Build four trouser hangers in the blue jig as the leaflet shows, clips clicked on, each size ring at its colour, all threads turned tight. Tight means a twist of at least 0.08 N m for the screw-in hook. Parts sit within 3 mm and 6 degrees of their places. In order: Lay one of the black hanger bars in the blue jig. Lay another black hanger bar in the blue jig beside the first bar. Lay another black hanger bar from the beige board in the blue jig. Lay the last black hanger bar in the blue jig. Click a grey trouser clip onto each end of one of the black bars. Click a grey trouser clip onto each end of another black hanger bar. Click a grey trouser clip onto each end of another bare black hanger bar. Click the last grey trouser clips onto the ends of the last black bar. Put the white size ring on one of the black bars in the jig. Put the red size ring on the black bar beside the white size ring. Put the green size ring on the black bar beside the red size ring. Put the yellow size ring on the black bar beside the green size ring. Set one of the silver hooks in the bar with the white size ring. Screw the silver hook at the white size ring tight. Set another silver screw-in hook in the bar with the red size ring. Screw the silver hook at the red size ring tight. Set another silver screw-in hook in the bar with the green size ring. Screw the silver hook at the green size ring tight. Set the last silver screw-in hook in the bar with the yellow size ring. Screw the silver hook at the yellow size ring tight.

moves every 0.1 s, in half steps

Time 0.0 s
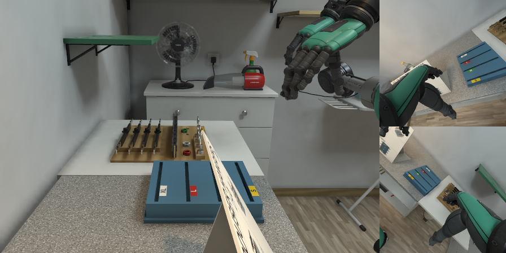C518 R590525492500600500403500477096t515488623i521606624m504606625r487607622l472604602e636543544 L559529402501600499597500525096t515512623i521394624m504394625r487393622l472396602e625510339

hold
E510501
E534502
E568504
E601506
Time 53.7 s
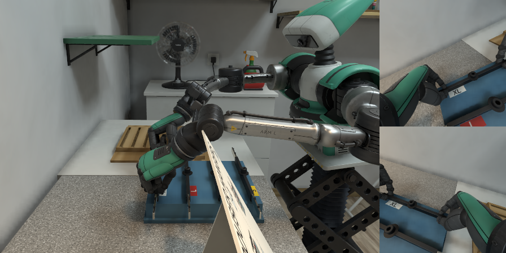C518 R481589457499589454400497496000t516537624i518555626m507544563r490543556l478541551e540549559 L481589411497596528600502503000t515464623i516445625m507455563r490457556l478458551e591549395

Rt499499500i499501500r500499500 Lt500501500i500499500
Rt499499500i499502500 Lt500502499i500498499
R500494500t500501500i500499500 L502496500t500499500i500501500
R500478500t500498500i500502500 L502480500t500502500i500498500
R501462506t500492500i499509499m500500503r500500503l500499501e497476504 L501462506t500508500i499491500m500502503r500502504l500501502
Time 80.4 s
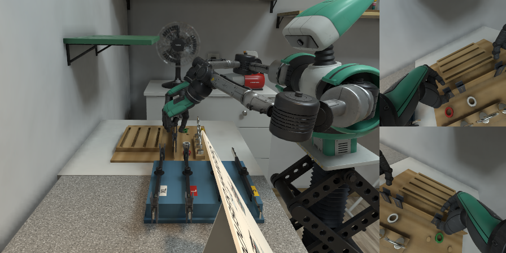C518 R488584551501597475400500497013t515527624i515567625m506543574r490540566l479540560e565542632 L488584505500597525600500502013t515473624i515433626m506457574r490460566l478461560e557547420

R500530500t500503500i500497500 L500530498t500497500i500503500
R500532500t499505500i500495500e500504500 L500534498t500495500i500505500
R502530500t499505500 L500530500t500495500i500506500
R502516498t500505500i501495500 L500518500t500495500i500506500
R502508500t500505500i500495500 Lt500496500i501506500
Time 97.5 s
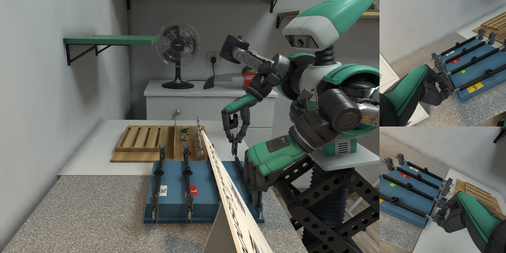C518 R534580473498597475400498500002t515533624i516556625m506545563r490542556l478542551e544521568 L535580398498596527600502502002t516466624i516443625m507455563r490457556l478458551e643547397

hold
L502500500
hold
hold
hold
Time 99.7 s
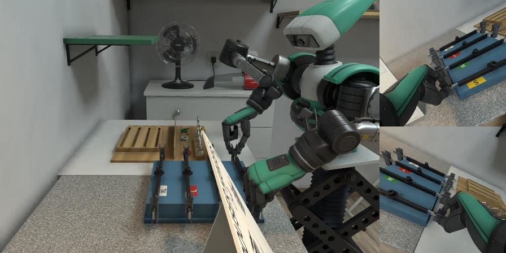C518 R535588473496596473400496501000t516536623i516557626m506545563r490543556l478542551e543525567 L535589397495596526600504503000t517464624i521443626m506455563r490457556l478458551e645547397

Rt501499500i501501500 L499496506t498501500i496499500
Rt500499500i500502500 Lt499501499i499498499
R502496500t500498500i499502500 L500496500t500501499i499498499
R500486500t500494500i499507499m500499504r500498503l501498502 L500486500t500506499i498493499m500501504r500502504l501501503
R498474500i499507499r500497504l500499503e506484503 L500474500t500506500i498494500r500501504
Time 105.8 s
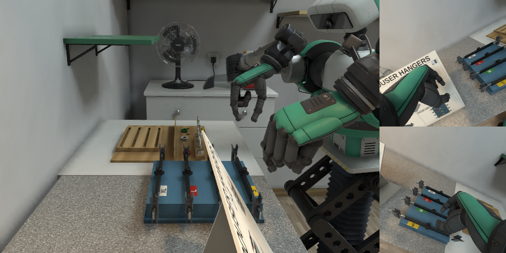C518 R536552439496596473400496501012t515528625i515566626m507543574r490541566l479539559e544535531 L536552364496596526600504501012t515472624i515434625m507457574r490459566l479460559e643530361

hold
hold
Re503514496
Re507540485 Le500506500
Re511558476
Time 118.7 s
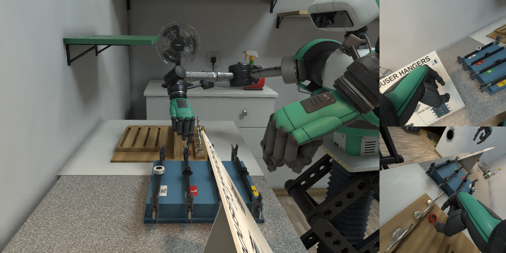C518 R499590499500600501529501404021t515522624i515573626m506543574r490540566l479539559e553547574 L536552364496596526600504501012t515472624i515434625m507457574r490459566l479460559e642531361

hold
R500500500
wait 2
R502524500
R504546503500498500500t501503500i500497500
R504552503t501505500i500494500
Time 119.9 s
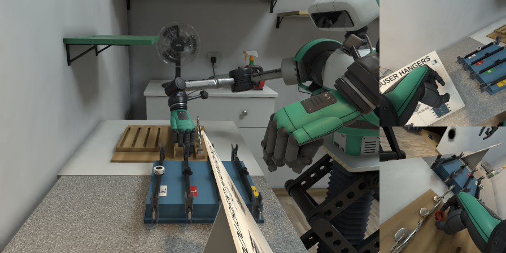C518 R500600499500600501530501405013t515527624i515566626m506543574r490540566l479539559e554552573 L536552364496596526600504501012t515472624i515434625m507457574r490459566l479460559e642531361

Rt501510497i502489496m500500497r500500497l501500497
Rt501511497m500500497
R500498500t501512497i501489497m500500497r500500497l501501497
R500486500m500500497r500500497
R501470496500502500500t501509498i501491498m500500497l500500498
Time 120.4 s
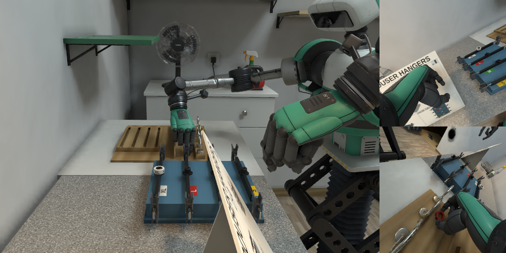C518 R500598499500600501530501405012t515528624i515565625m506544569r490540561l479540555e554552573 L536552364496596526600504501012t515472624i515434625m507457574r490459566l479460559e642531361

R499450484500510502500t500506499i501494499m500500497r500500497l500500498
R500434467500518502500t500504499i501495499m500500497l500500498e492470501
R501424451500526500500i500495499m500501498r499501498l500501499e489464494
R501420437500532500500t500505499r499502499e484464485
R500426423500534500500e481468472
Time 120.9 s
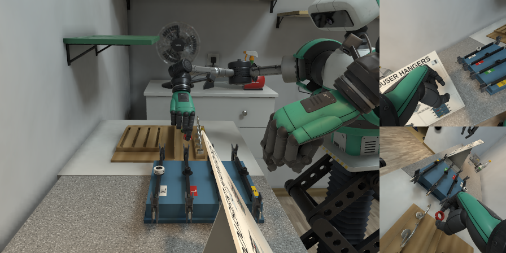C518 R500581488499600501510501400013t515527624i515566625m506544566r490541559l479541553e551544572 L536552364496596526600504501012t515472624i515434625m507457574r490459566l479460559e642531361

R500438411500534500500e479470461
R498456402498534500500e477472451
R499474396498534500500t500506499i501494499m500500501r500500501
R500490392500532500500t500507499i501493499r500501500
R500500392500532502500t500508498i501491498m500500499r500501499l500500499
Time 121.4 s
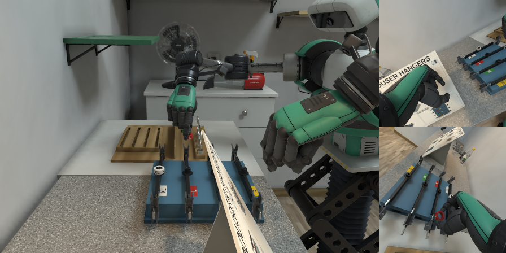C518 R500573462500600502481502402012t515528624i515566626m506544567r490542559l479541553e546538559 L536552364496596526600504501012t515472624i515434625m507457574r490459566l479460559e642531361

R500508392500532502500t500509498i501490497m500500498r500501498
R499516394500532502500t501510498i502489497m500500497r500501498l500501498e491486419
R499522396500530502500t501511497i502488497m500501498e496488414
R499526406500528502500i502489497r500500498e501494419
R500524435498520502500e502500443
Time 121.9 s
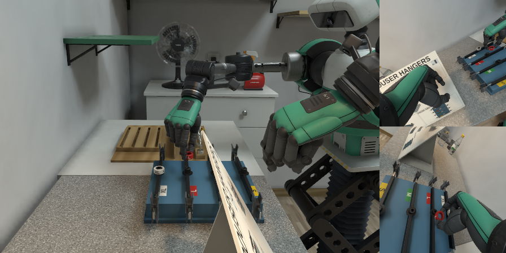C518 R500578436500600501456501410012t515528624i515565625m506545563r490543556l478542551e544535537 L536552364496596526600504501012t515472624i515434625m507457574r490459566l479460559e642531361

R500516467498512502500m500500499
R498506489
R500502498500502500500t501507498i501492498
R500502500t500504499i500495499m500500501r500500501
Rt500505499m500499503r500500502l501499501
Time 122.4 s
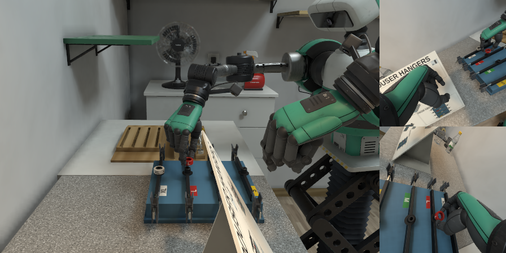C518 R500579434499600501453500412013t515527624i515565626m506545563r490543556l478542551e544535533 L536552364496596526600504501012t515472624i515434625m507457574r490459566l479460559e642531361

Rr500499502l501499502
Rm500499503r500499502
hold
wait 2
R500506500
R500514502500500498500
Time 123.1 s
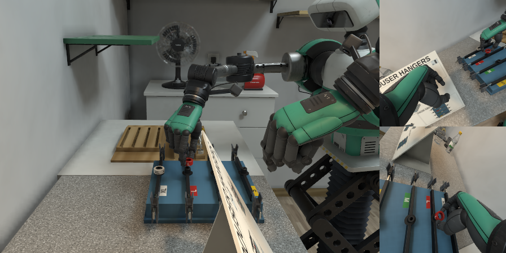C518 R500580434499600501453500412012t515527624i515565626m506544566r490542559l479541553e544535533 L536552364496596526600504501012t515472624i515434625m507457574r490459566l479460559e642531361

R500520502
R500522502
R500520500
R500516500
R502508500
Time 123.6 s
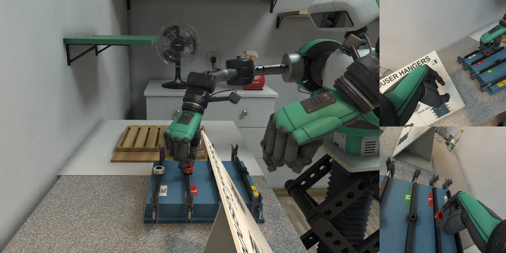C518 R500585434500600501453501412012t515527624i515565626m506544566r490542559l479541553e544538533 L536552364496596526600504501012t515472624i515434625m507457574r490459566l479460559e642531361

hold
hold
R500500500
Rt500504499i501496499l500500501
R500500500498500500500t500501500i500499500l500500501
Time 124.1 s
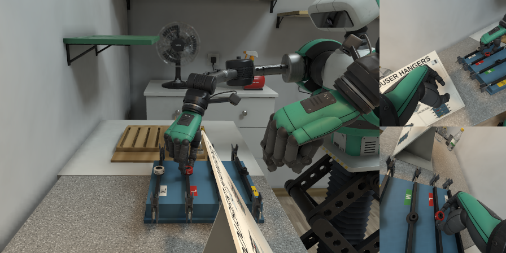C518 R500585434500600501453501412012t515527624i515566626m506544566r490542559l479541553e544538533 L536552364496596526600504501012t515472624i515434625m507457574r490459566l479460559e642531361

R498498502t500499500i500501500l500500499
Rt500499500i500501500l500500499
Rt500498500i500502500
Rt500497500i500502500
R502496500i500502500l500500501
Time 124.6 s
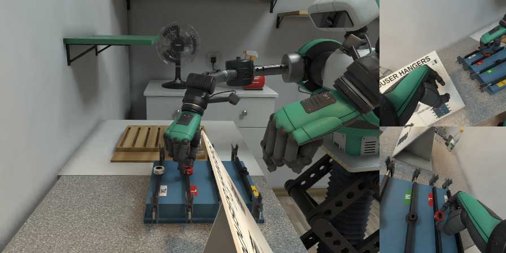C518 R499585434500600500453500412016t515525624i515568626m506544566r490542559l478541553e544539533 L536552364496596526600504501012t515472624i515434625m507457574r490459566l479460559e642531361

R502480500t500496500i500505500m500499503r500499503l500500502
R501466506t500498500i500504500m500500505r500498503l500500503
R500464531500496502500m500500506r500498504l500500503
R501470561499490504500r500499503
R499482591501488504500l500500502e500498587
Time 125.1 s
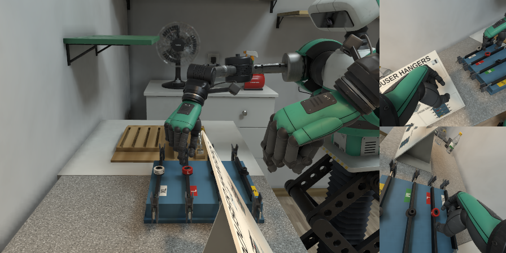C518 R500579440499600500455499411021t515522624i515573626m506543573r490539563l478541556e544537540 L536552364496596527600504501012t515472624i515434625m507457574r490459566l479460559e642531361

R498492608501486504500m500500502r500501503l501498503e506500599
R497498615501486504500e514504602
R499500616501486504500l500500501e522506602
R499500614502486502500l500500501
R500500612502486502500
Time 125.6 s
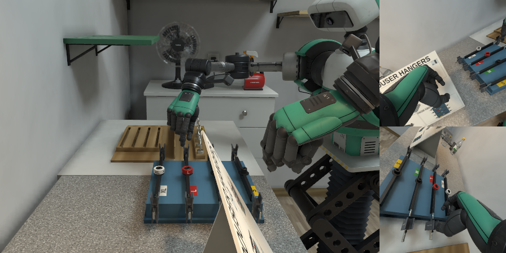C518 R499577468494600500466498406021t515522624i515573626m507543574r490540566l478540559e548538566 L536552364496596526600504501012t515472624i515434625m507457574r490459566l479460559e642531361

R499502614502486502500
R499504616503486505500
R499508616503486505500e545504573
R499510614502486502500e546502568
R500514612502488502500
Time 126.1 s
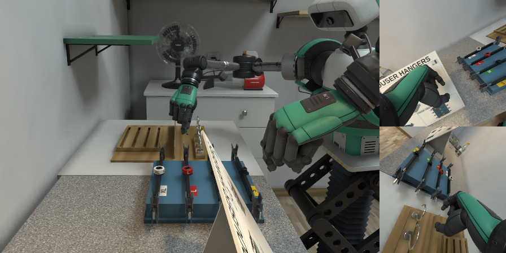C518 R498578494491600501477499403021t515522624i515573626m507543574r490540566l479539560e559540586 L536552364496596526600504501012t515472624i515434625m507457574r490459566l479460559e642531361

R500520612502488502500
R498518611501486504500
R500522612501486504500
R500524610503486505500
R498524609503488505500e539498532
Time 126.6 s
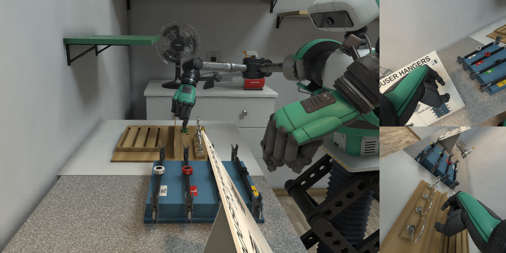C518 R497584525487599500490499401021t515522624i515573626m507543574r490540566l479539560e571542598 L536552364496596526600504501012t515472624i515434625m507457574r490459566l479460559e642531361

R498524609502488502500e539492530
R498522609502486502500e536494525
R500524608501486504500
R500520600501488504500
R499514571502492502500
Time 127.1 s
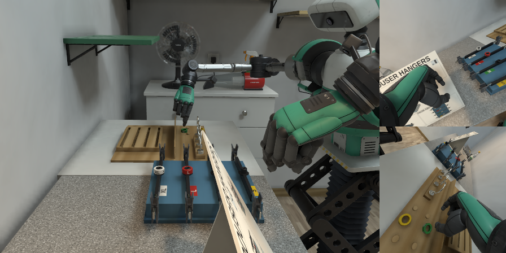C518 R497590553483599499501499400021t515522624i515573626m507543574r490540566l479539560e580542604 L536552364496596526600504501012t515472624i515434625m507457574r490459566l479460559e642531361

R499508538
R500502512502498500500
R499500504
R500500500
hold
hold
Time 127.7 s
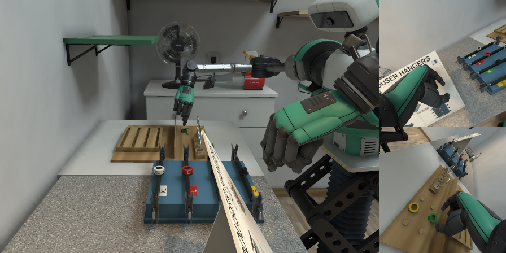C518 R497591558483599499503500400021t515522624i515573626m507543574r490540566l479539560e581542605 L536552364496596526600504501012t515472624i515434625m507457574r490459566l479460559e642531361

hold
R500520502
R499540504500498500500t500502500i500495499
R501546504t500505500i500493499
R500536502i500494500
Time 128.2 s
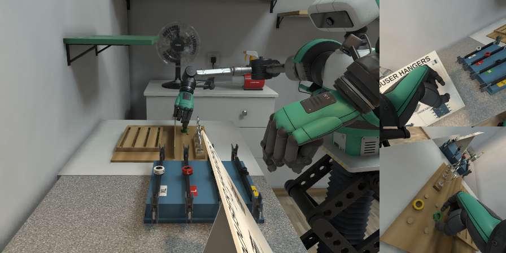C518 R497598559483599499504500400016t515525624i515568625m507543574r490540566l479539560e580544604 L536552364496596526600504501012t515472624i515434625m507457574r490459566l479460559e642531361

R500520500502500500500t500504500i500496500
Rt500504500i500496500
Rt500499500i500499500
Rt501503499i501495499m500500499r500500499l500500499
Rt501508498i501491498m500500497r500500497l501500497
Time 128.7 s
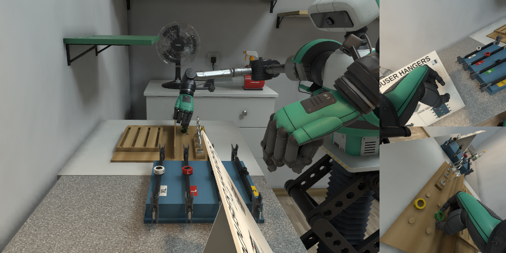C518 R497600558483599500504501400014t515526624i515566626m507543574r490540566l478539560e580545604 L536552364496596526600504501012t515472624i515434625m507457574r490459566l479460559e642531361

Rt501510497i501490497
Rt500511497i501490497m500500497r500500497l501501497
R500488500m500500497r500500497l501500497
R501472496m500500497
R505454474t501510498m500500497r500500497l500500498
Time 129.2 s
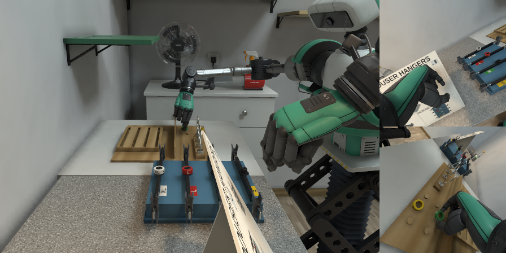C518 R497597558483599500504501400011t514528624i515564625m507543569r491540561l480539555e580544604 L536552364496596526600504501012t515472624i515434625m507457574r490459566l479460559e642531361

R509444451
R511434431m500500497r500500497l500500498
R513430421e485480493
R514432413m500500497r499501498l500501498
R515440407
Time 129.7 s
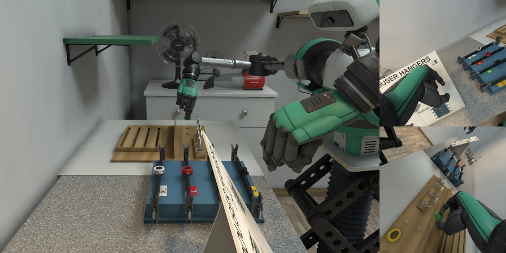C518 R499581542483598500504501400011t515527624i515564625m507543565r490540558l479540552e578540603 L536552364496596526600504501012t515472624i515434625m507457574r490459566l479460559e642531361

R516454401
R515462399498500500500m500501498r500501499l500501499
R515476395e461494470
R516486393e459492468
R518494391m500501500r500502499
